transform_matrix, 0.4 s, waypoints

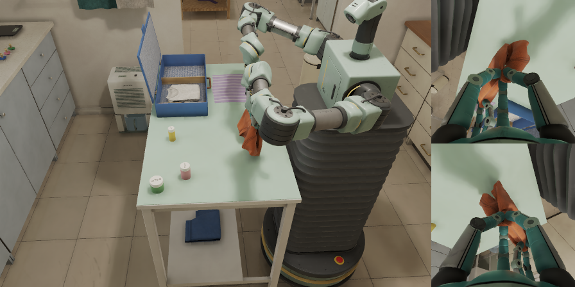R 373 -74 1032, -8 12 -99, -49 86 15, 6, tips 0 -5 148, 8 8 149, -14 10 145. L 372 54 1032, -9 -12 -99, 49 86 -15, 7, tips 0 8 147, 6 -8 148, -13 -8 146. Base. Camera 573 1094 1855, -3 -75 -66, -100 4 -1
right matrix: -0.868 -0.490 -0.083 0.373 -0.497 0.859 0.124 -0.074 0.011 0.149 -0.989 1.032; gripper: 0.006; thumb: 0.000 -0.005 0.148; index: 0.008 0.008 0.149; middle: -0.014 0.010 0.145
left matrix: -0.870 0.485 -0.088 0.372 0.493 0.862 -0.121 0.054 0.017 -0.149 -0.989 1.032; gripper: 0.007; thumb: 0.000 0.008 0.147; index: 0.006 -0.008 0.148; middle: -0.013 -0.008 0.146
base: 0.000 0.000 0.000

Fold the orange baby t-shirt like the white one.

right matrix: -0.867 -0.493 -0.068 0.403 -0.498 0.858 0.123 -0.076 -0.002 0.141 -0.990 1.012; gripper: 0.000; thumb: 0.000 0.006 0.142; index: -0.004 -0.003 0.140; middle: -0.008 0.005 0.142
left matrix: -0.870 0.489 -0.065 0.402 0.493 0.861 -0.121 0.053 -0.003 -0.138 -0.990 1.012; gripper: 0.001; thumb: 0.000 -0.001 0.143; index: -0.005 0.003 0.140; middle: -0.005 -0.003 0.142
base: 0.000 0.000 0.001
